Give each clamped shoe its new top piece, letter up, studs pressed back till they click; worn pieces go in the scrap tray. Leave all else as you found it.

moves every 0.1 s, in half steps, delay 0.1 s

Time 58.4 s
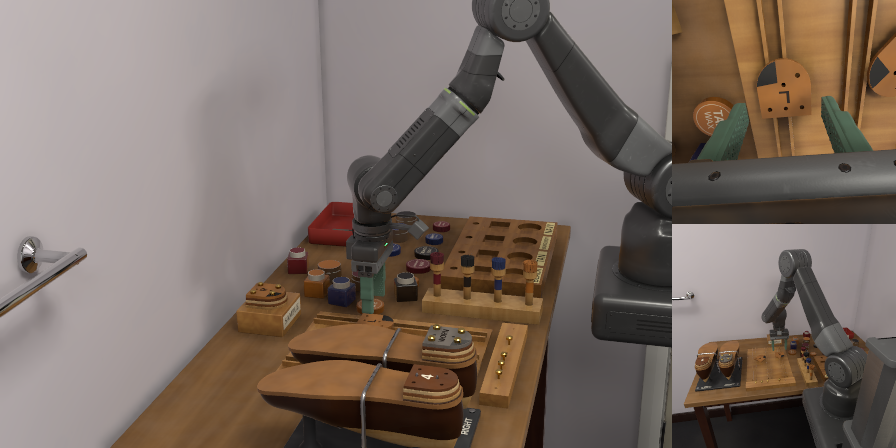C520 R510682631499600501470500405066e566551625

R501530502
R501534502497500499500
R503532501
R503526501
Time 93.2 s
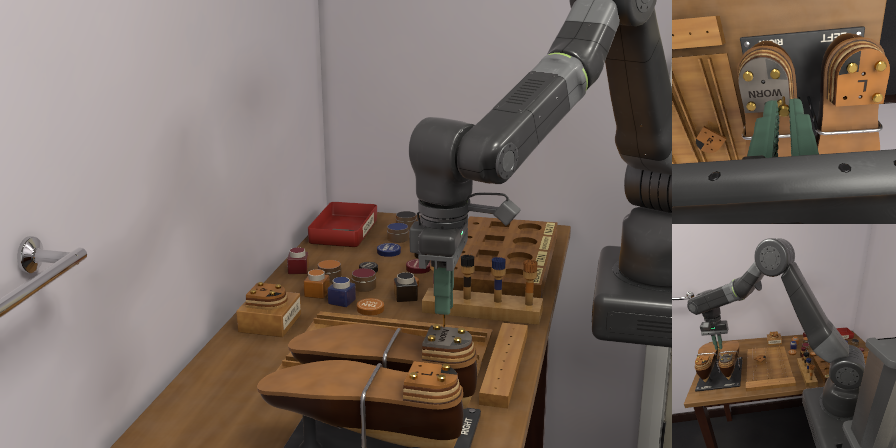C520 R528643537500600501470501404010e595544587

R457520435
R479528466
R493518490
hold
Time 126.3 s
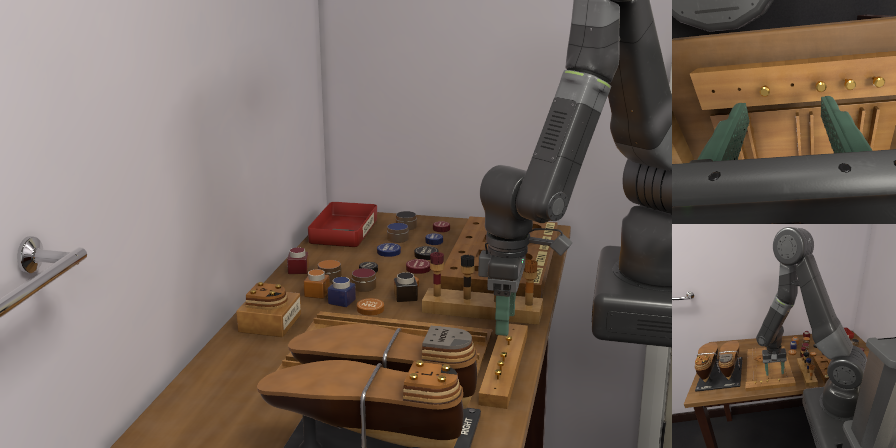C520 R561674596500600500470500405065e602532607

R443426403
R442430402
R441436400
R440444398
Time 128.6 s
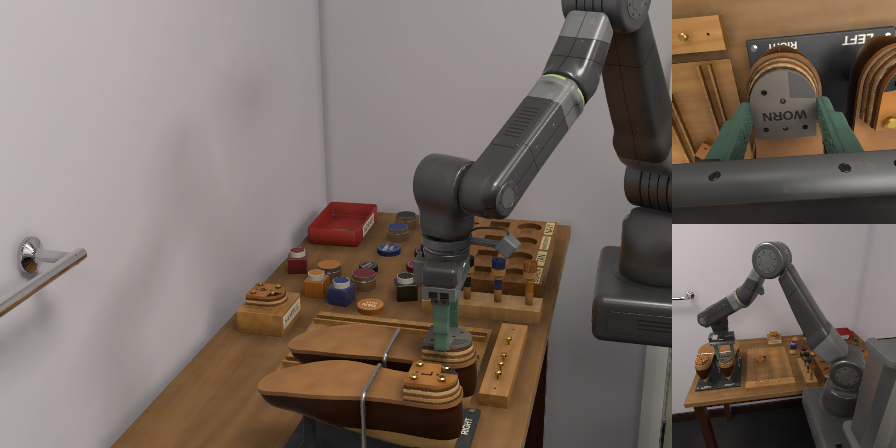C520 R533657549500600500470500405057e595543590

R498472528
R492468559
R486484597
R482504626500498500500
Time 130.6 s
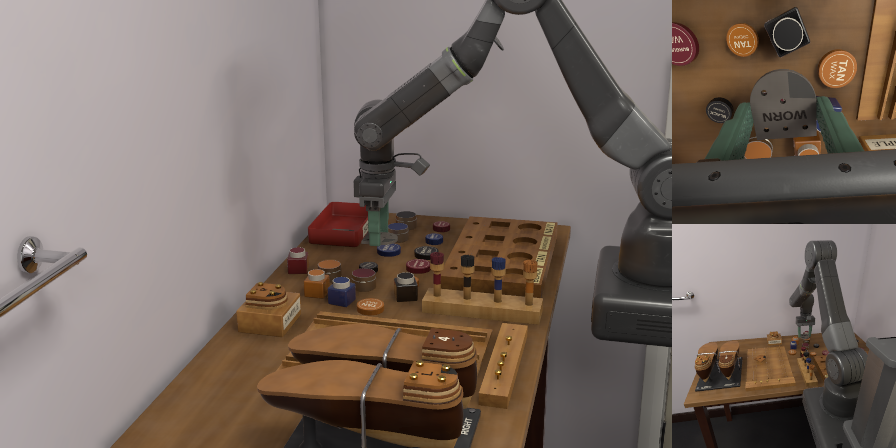C520 R513668681500600499473499404057e573545652

R478518641
R478516641
R478518641
R478518641500498500500
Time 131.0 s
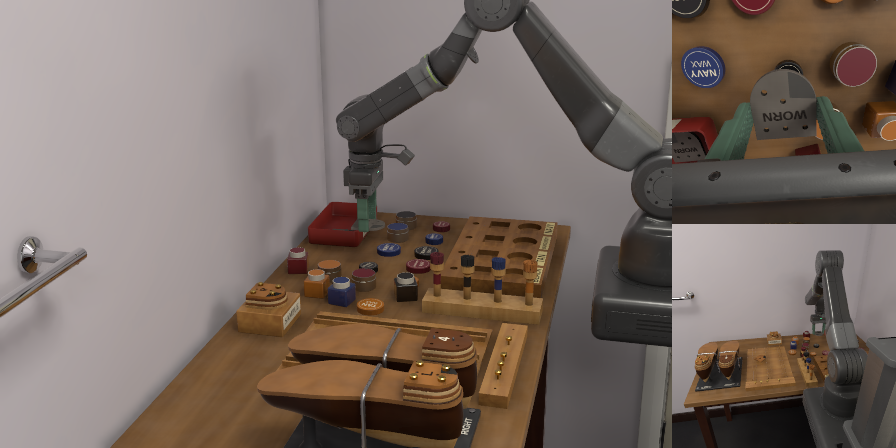C520 R508672711500600499474499403057e567555669

R478518641
R480518640503498501500
R479518638
R479516638
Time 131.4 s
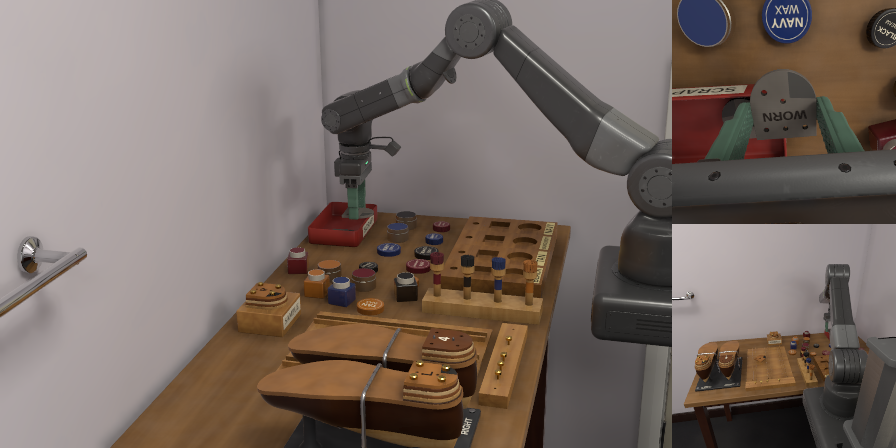C520 R503676741500600499475500403057e562572686

R481518635
R483518623501498502500
R486520590
R492522552
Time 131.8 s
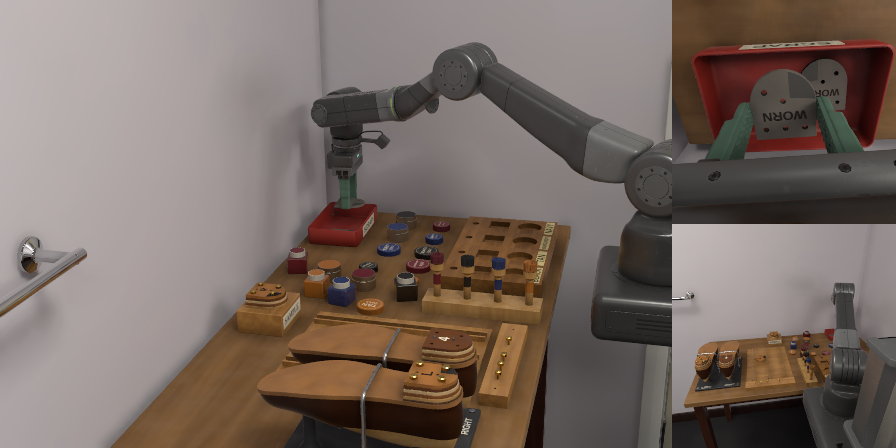C520 R499681767500600499476499403057e559596701

R496512519
hold
R501496497
hold
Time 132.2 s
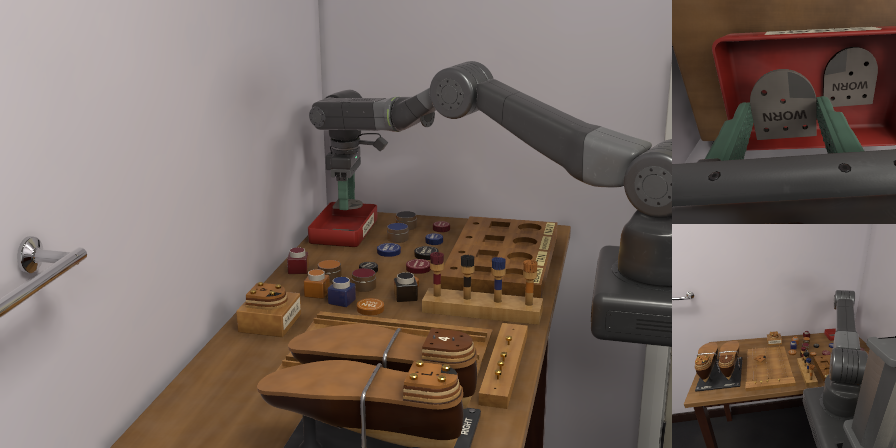C520 R499682770500600500476500403057e558600702

hold
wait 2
R501496494
hold
hold
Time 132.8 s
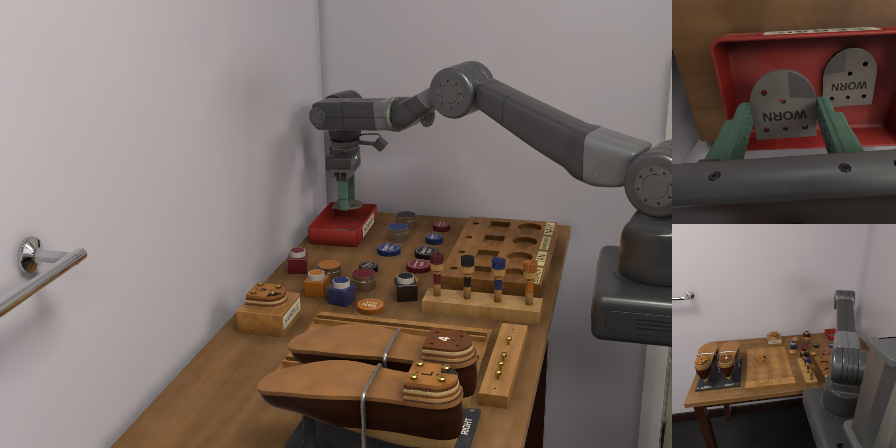C520 R498682769500600500476500403057e558600702

hold
R505512497500504500500
R509528496500506500500
R509544496
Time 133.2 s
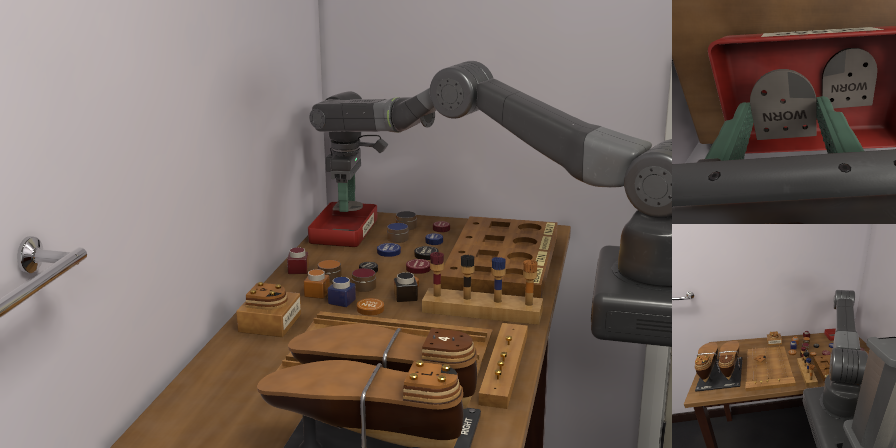C520 R499685769500600500474500403057e558600702

R506548498500502500500
R503540498
R501522497
R501508497
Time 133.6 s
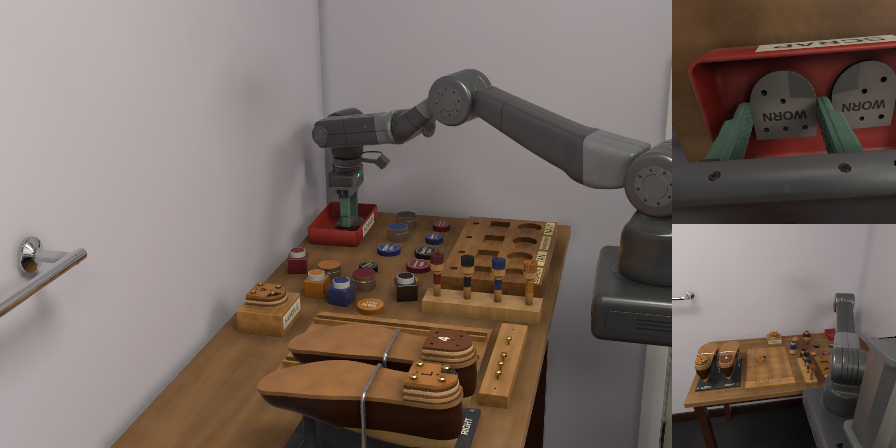C520 R500694769500600500473500404057e557604703

hold
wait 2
R501496497500500500510
R501496497500500500509
hold
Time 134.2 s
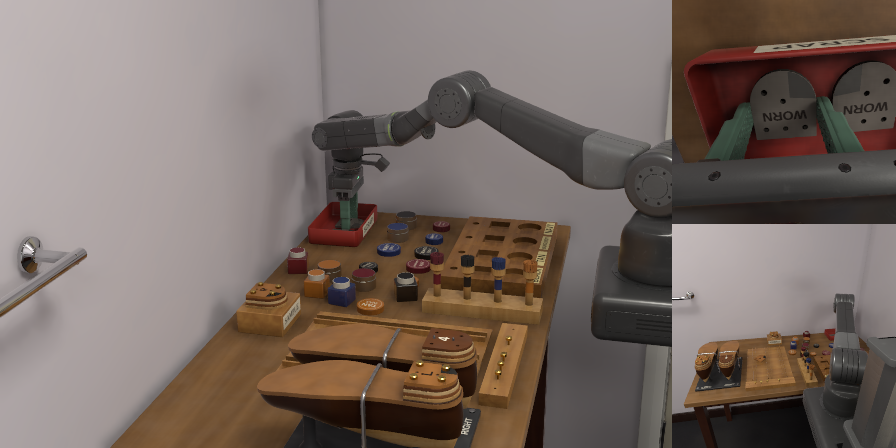C520 R500694769500600499473500404057e557605703

R503498498
hold
hold
R501484497
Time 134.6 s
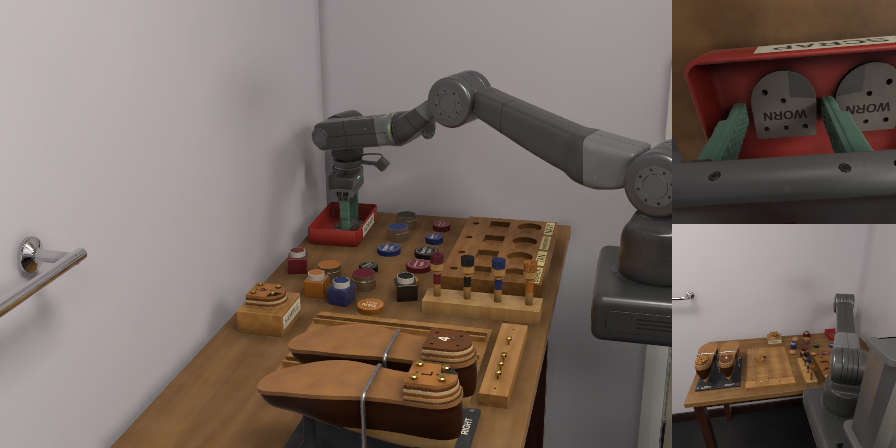C520 R500694769500600499473499404066e557605703

R501462497
R502442489
R502436472500496500500
R502446440500492500500
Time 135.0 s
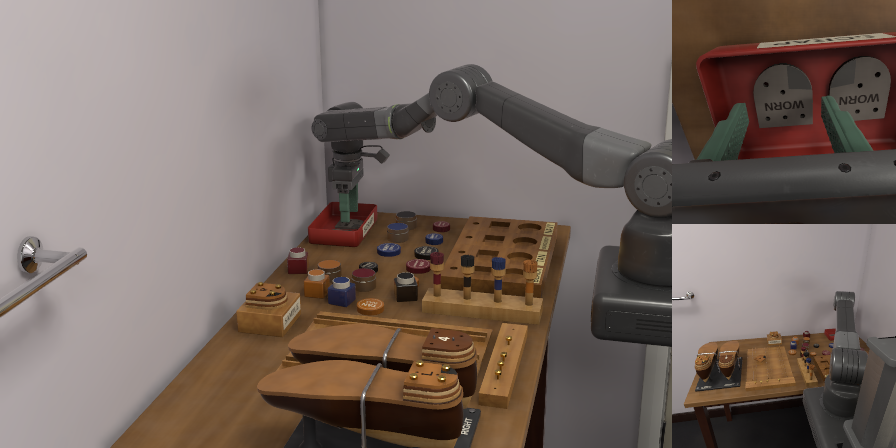C520 R500686768500600499473499404066e559596701

R502468401500486500500
R503484374500482500500
R505492363500482500500
R505494363500482500500
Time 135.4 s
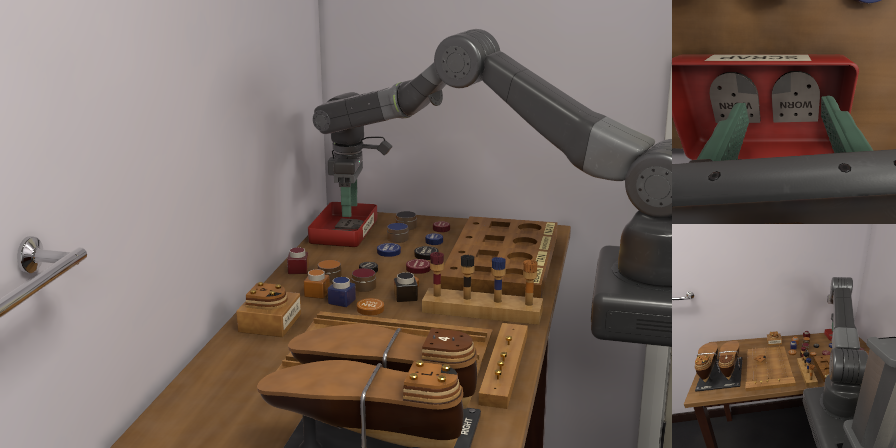C520 R500680746500600500484500401066e560576687

R504496361500480500500
R504498361500480500500
R506498360500480500500
R507496362500480500500
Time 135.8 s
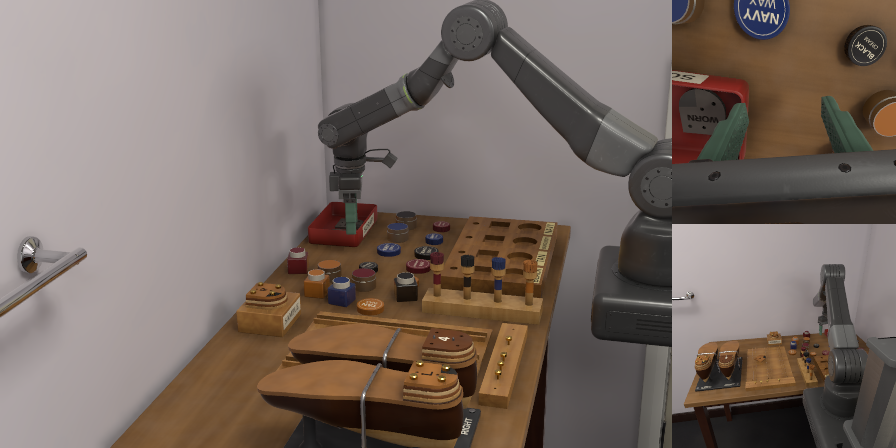C520 R501680717500600500498500400066e561563671

R504496361499482498500
R504498361499482498500
R505498363500480500500
R505496363498480501500
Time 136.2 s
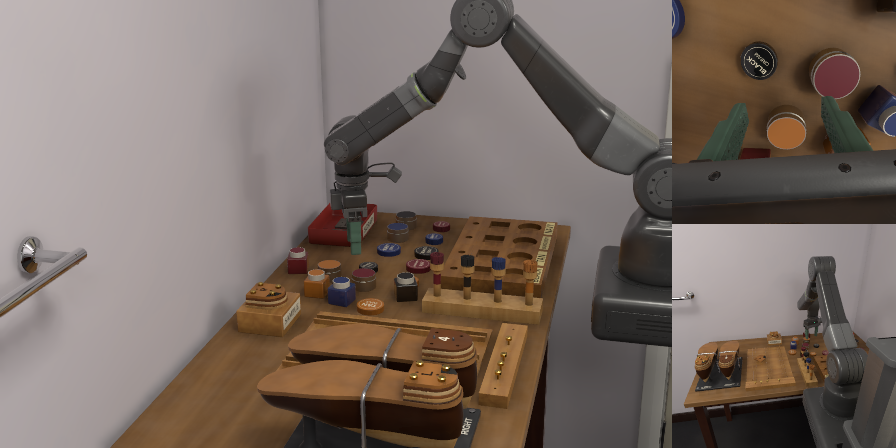C520 R502679687500600501513501401066e562556654

R505498363498482501500
R505498363500482500500
R505498363499480498500
R505496363497480499500
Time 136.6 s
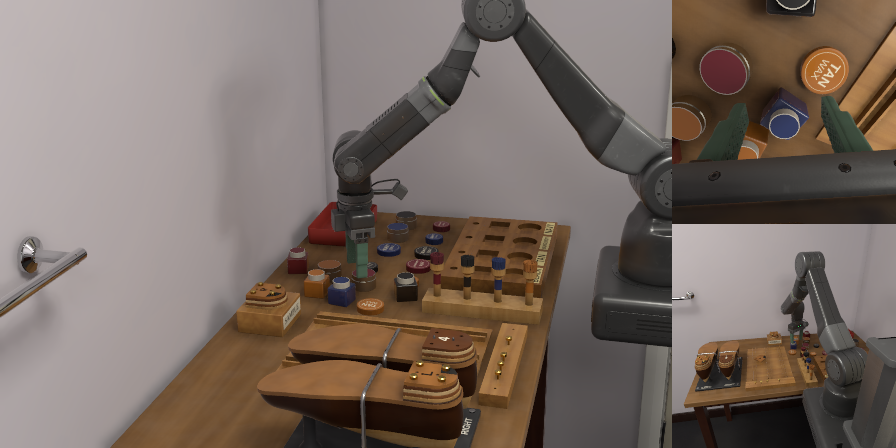C520 R503679658500600501526501404066e564552638

R504498364498480501500
R506498365500482500500
R506498365500482500500
R506498367498482501500
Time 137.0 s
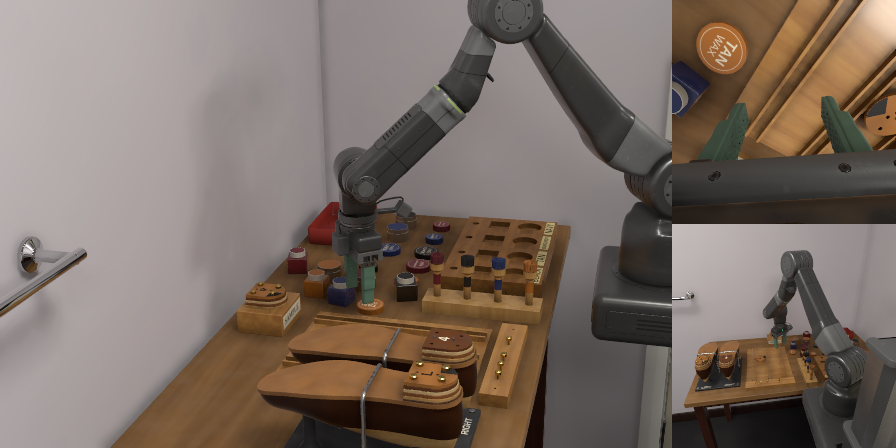C520 R504679628500600501540501408066e566551621

R504500371497482499500
R503506396499484498500
R502514433500490500500
R503514469498496501500
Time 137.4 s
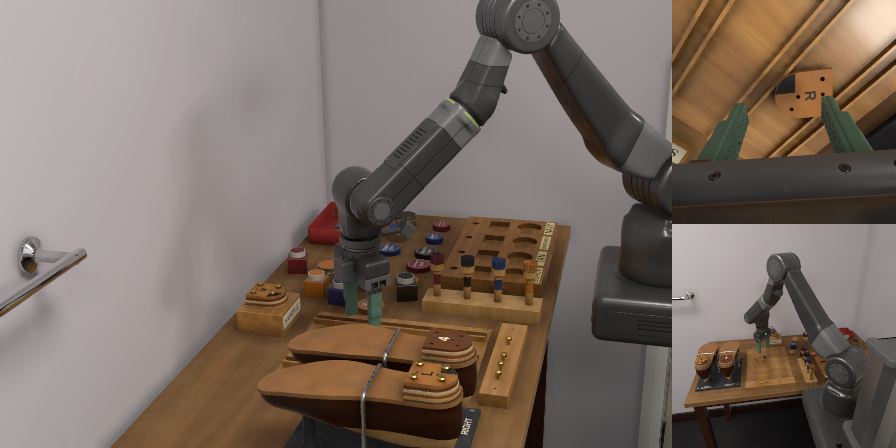C520 R504680604500600501551501414066e567554609

R503506491
hold
hold
hold
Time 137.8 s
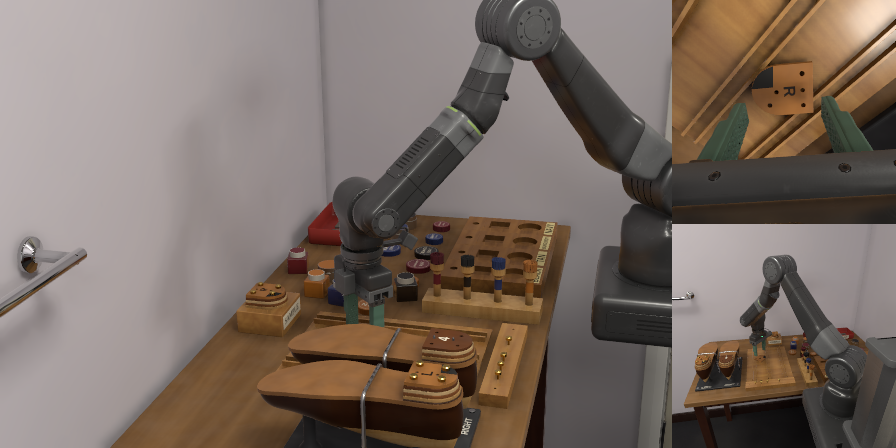C520 R504682601500600500552500414066e567555608

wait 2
R503500505
hold
R502498503
hold
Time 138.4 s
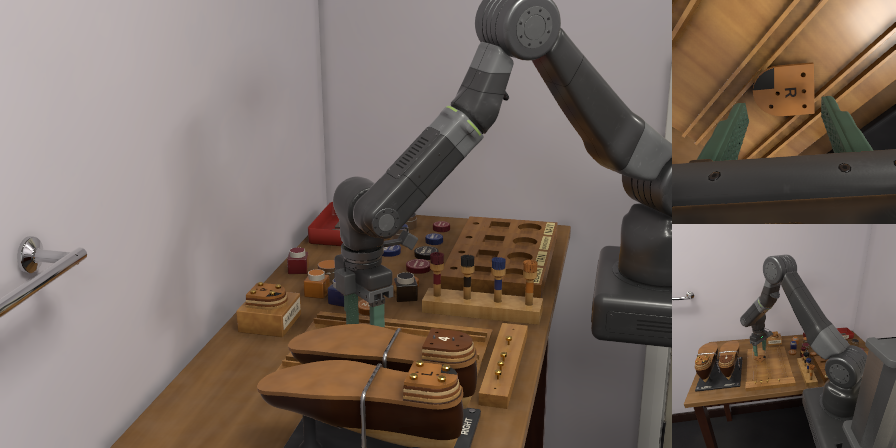C520 R504682602500600500552500414066e567554609

hold
R501498502500500500509
hold
hold
R503498501
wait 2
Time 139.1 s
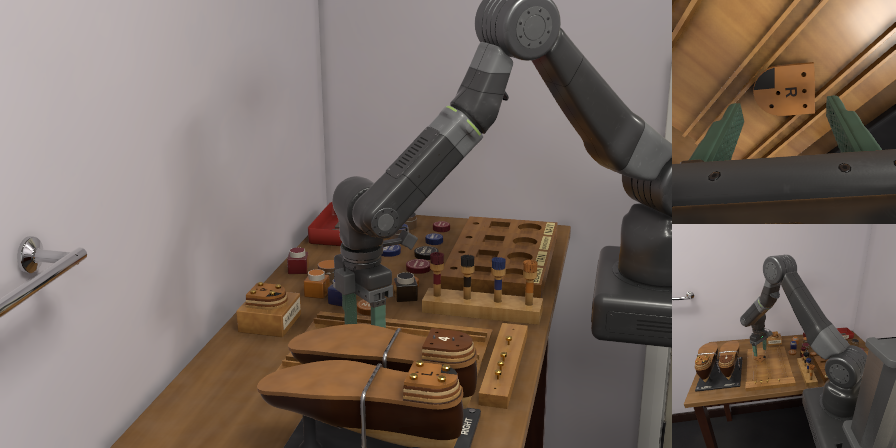C520 R504682602500600500552500414075e567555609

R503500501
R503508501
R504518502
R502528503
R502534503
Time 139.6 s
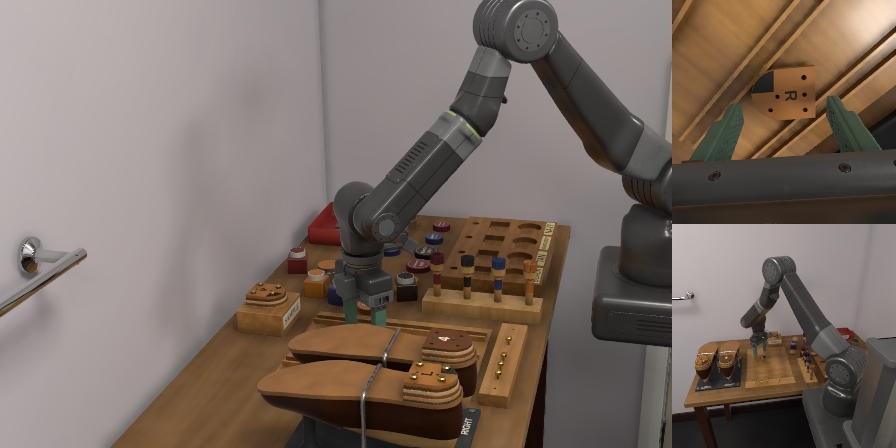C520 R505685602500600500552500414075e565557608

R503532501
R503526501
R504516502
hold
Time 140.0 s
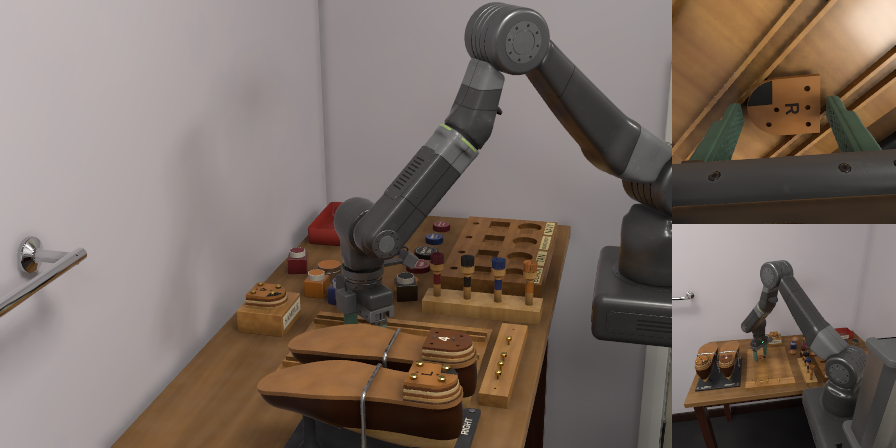C520 R505692602500600500552500414075e562560607

hold
hold
R501498502500500500460
R500498500500500500460
R503498501500500500460
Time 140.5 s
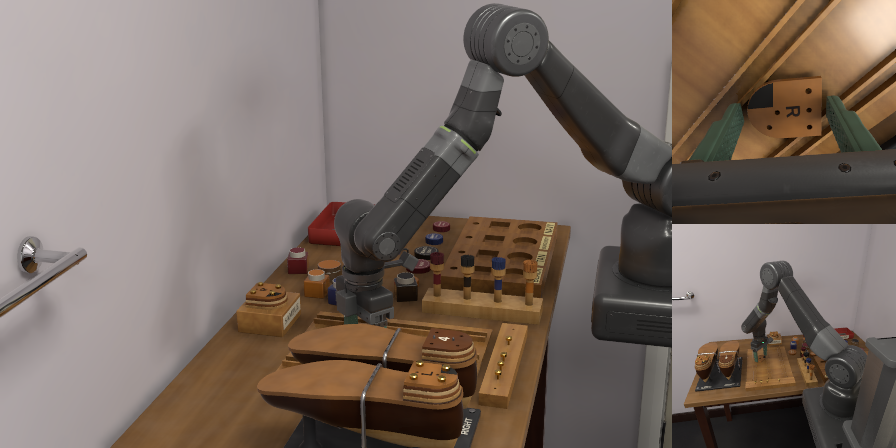C520 R505692602500600500552500414068e562560607

R503498501500500500460
R501498502500500500490
R501498502500500500490
R503494501500500500490
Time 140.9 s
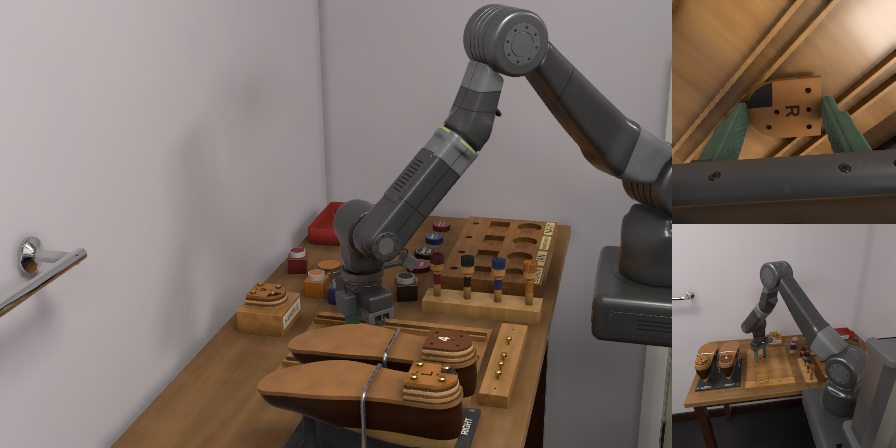C520 R505692602500600500552500414065e562560607

R503486501
R503470498498504501500
R508444490498512501500
R514422478500528500500
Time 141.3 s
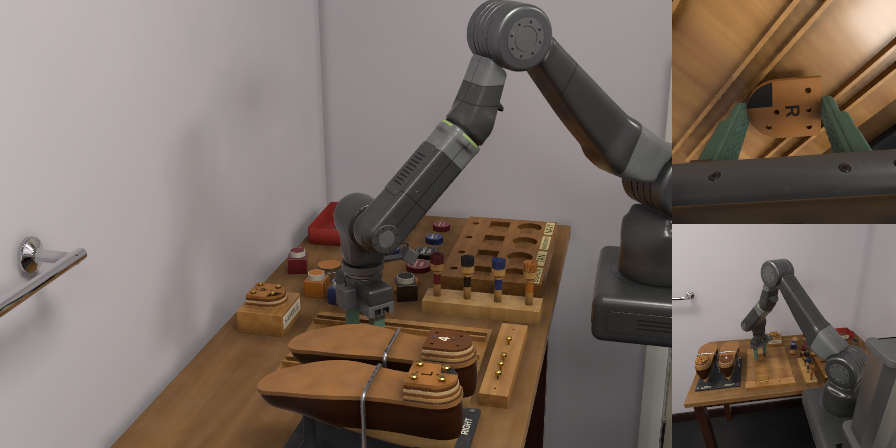C520 R505685601500600500548500412065e566556608

R524414464502548499500
R530418452500564500500
R533420446500572500500
R534424443499576498500
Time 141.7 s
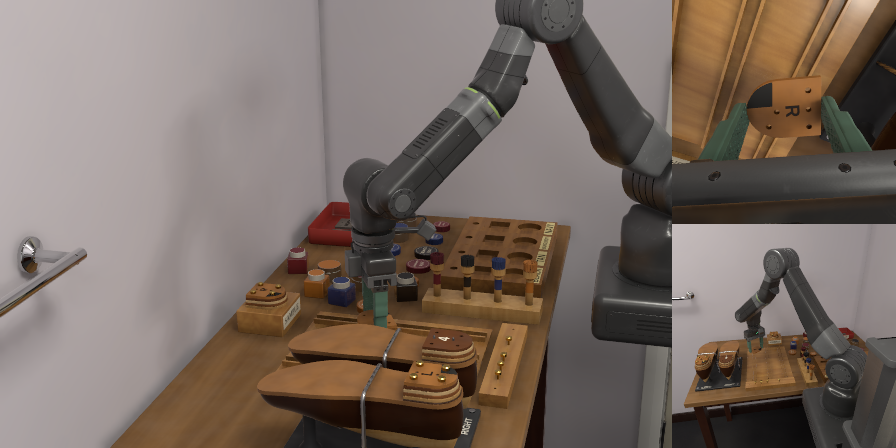C520 R511668591499600500507500400065e578546606

R535430442499578498500
R535438442500578500500
R535448442500578500500
R534460443498576501500
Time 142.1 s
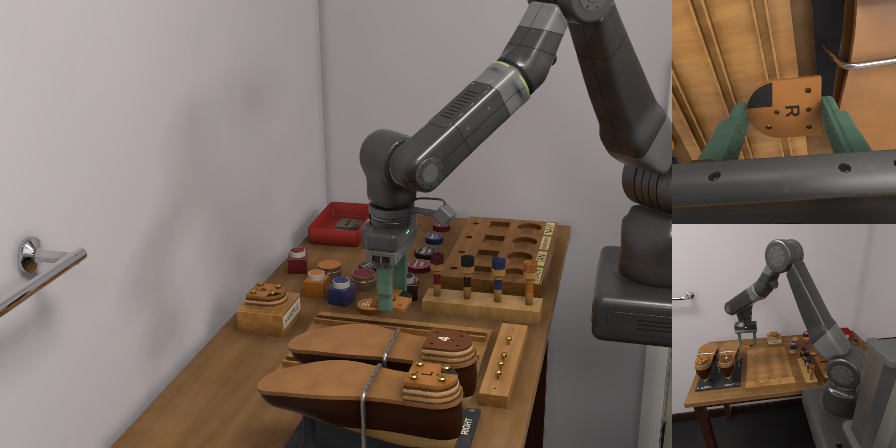C520 R518654579500600501451500413065e588540604

R534474443498576501500
R534484443499578498500
R535490442499578498500
R535492442500578500500
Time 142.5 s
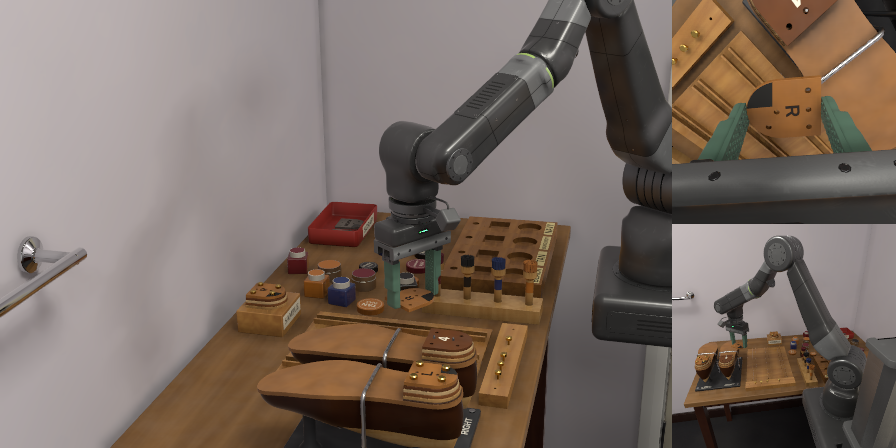C520 R525651566500600500412500453065e593539600

R535494442498578501500
R534496443498576501500
R533502446500574500500
R529510454500564500500
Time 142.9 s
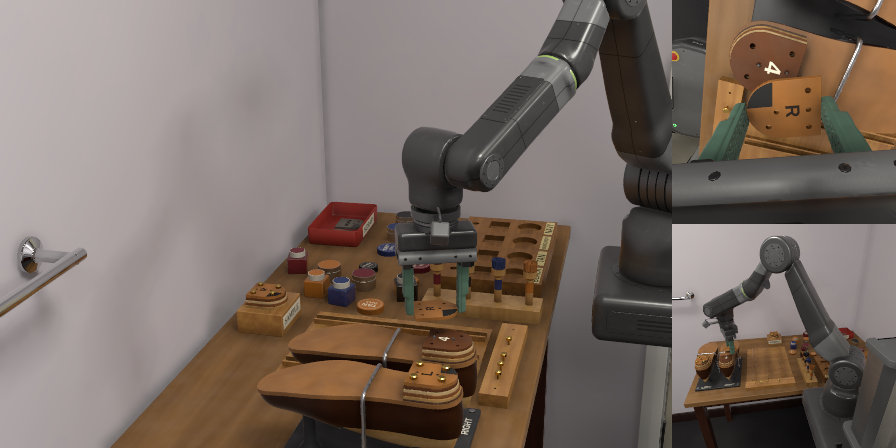C520 R532650553500600500400500508065e597539594

R519520468498544501500
R510520483497524499500
R505512497499510498500
R503502501
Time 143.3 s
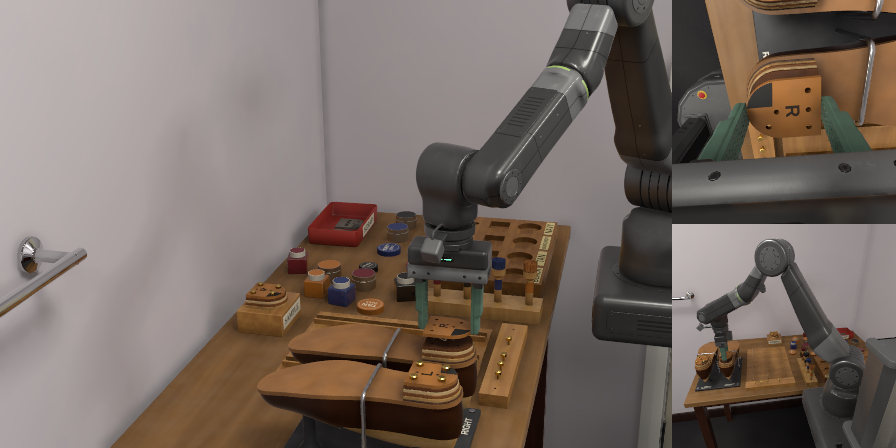C520 R534654549500600500404500530065e597541591

hold
hold
R501504502498500501500
R498512501
R499516503
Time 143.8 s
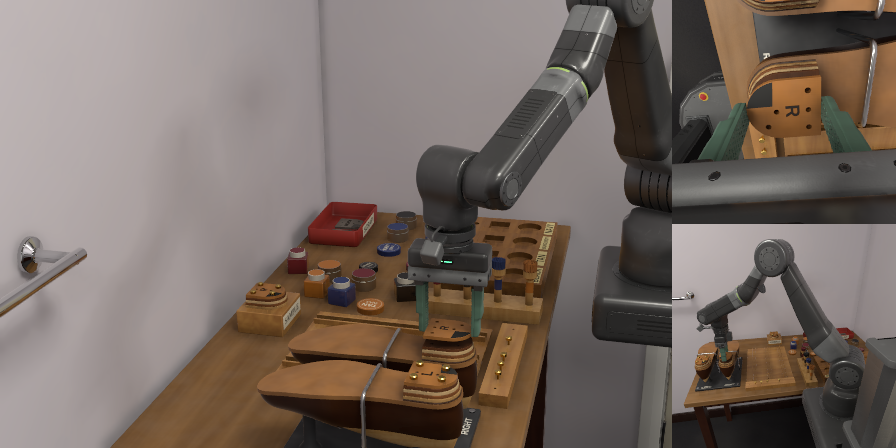C520 R534655548500600499405500530065e596542591

R501514502
R501508502
hold
R501500502498500501500
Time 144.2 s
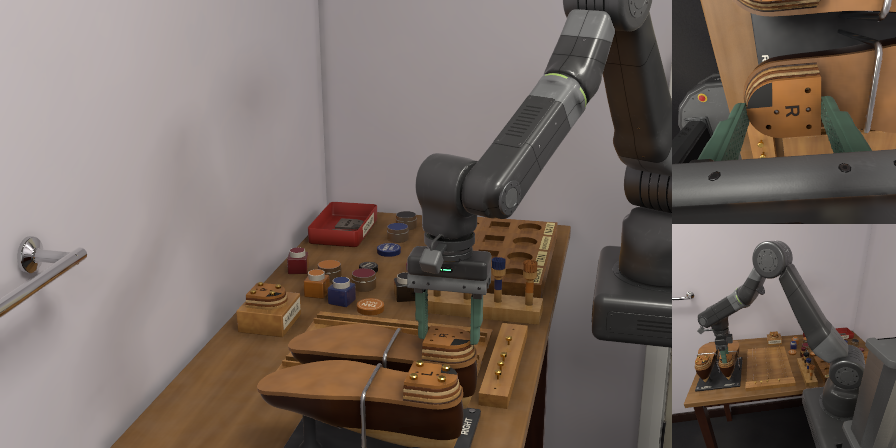C520 R534657548500600499405500530065e595542590

hold
hold
R501500502500500500510
R501500502500500500508
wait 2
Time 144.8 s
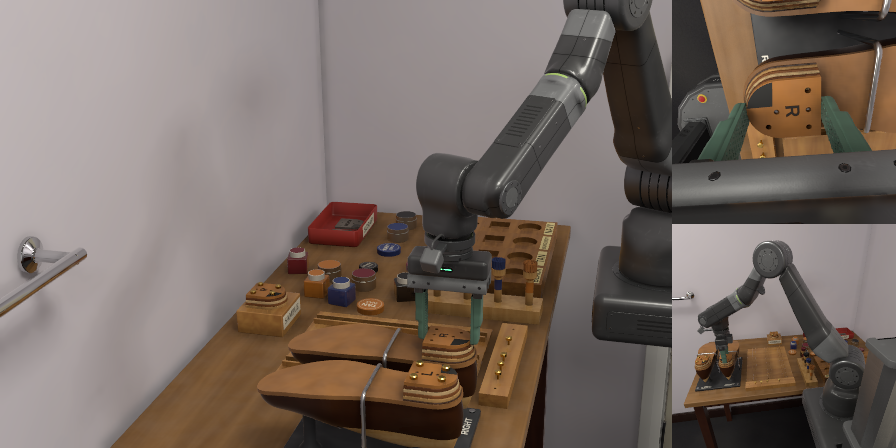C520 R534657548500600499405500530065e596542590

hold
hold
R502494503
R503476505500498500500
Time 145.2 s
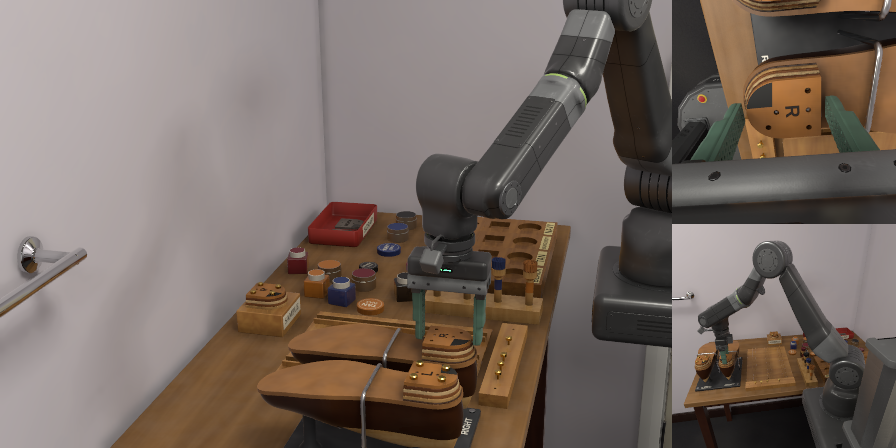C520 R534657549500600499405500530073e596542590

R509460513500490500500
R524466539501470502500
R539486568501448502500
R550510587500432500500
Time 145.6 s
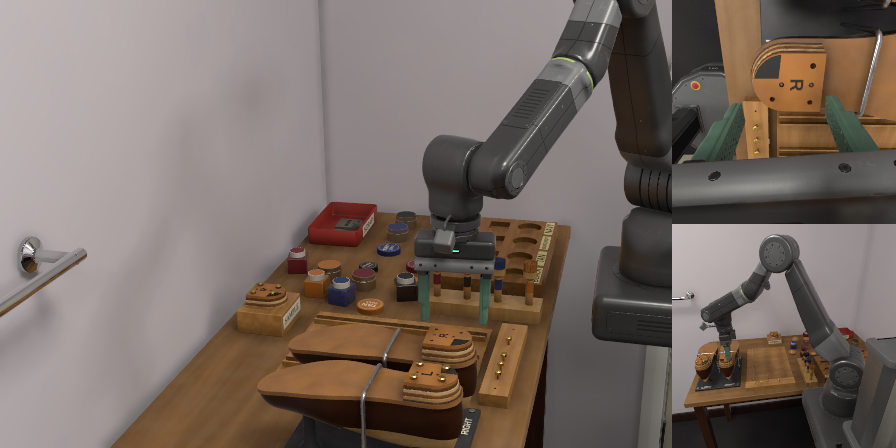C520 R539652556499600499400499509073e601536597

R555532598500424500500
R559548600502420499500
R559556600503420501500
R556562600501420502500
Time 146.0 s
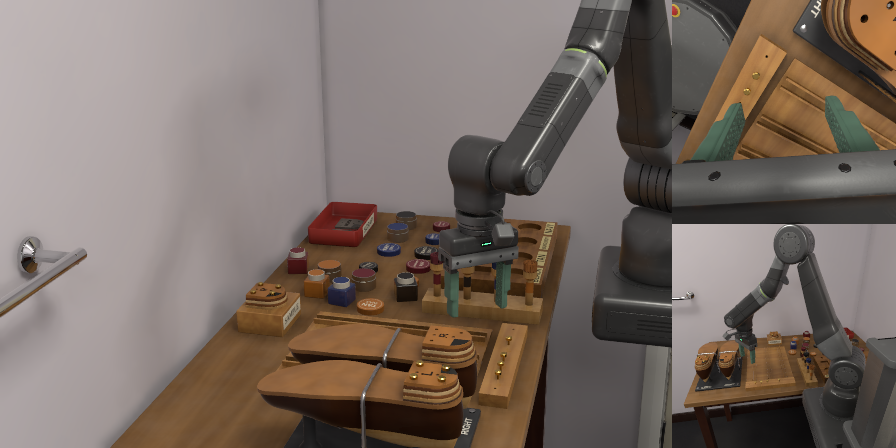C520 R551661577499600499412499453073e605532605

R556566600500420500500
R558570598502420499500
R556572595502424499500
R542572575502440499500
